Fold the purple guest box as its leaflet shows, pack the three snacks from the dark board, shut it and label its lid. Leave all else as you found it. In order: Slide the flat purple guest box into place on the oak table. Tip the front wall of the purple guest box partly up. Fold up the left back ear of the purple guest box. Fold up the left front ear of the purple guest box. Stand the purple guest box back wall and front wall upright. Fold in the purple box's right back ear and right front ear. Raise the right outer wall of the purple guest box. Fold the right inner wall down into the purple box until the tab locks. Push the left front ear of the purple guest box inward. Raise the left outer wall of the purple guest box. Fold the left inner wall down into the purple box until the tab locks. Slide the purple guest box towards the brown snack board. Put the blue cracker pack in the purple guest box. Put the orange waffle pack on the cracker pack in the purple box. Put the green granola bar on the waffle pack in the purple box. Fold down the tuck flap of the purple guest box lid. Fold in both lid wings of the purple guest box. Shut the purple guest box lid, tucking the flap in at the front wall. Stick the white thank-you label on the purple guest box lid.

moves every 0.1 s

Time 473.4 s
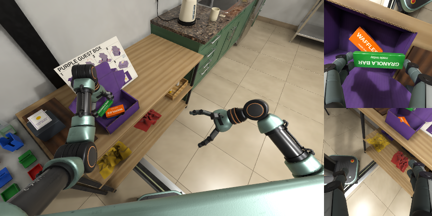C555 R541637322432573506487480597126t500426645i512573647m488573647e620609245 L425651362499600503460503408104t500563646i512442647m488442647e440611279 E493554

L526498525496500499500
L518499515
L509499505
L504500499500501500500
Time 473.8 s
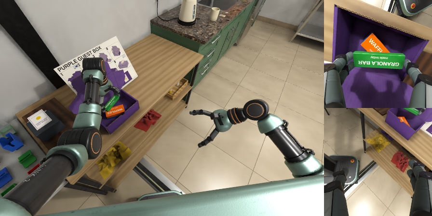C555 R541637322432573506487480597126t500426645i512573647m488573647e620609245 L431651368500600500460500408104t500563646i512442647m488442647e444603287 E493554

hold
hold
L501516498500500500500
L500531499
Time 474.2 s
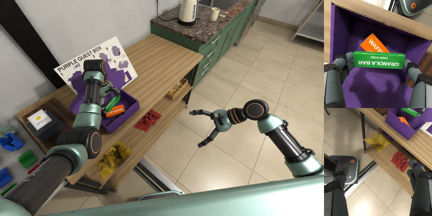C555 R541637322432573506487480597126t500426645i512573647m488573647e620609245 L431655369500600499460500408104t500563646i512442647m488442647e444603287 E493554

L501535498
L501531497
L502524496
L502514496
